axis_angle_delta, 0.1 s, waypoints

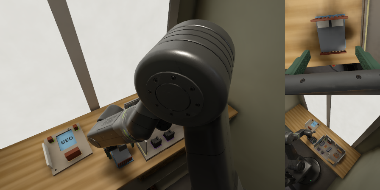R 439 137 95, 0 0 -100, -6 -100 0, 96. Base. Camera 123 221 731, 60 -38 -70, -55 -84 -2

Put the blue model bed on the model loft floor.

position: 1.4 -0.1 -3.6
base: 0.0 0.0 0.0
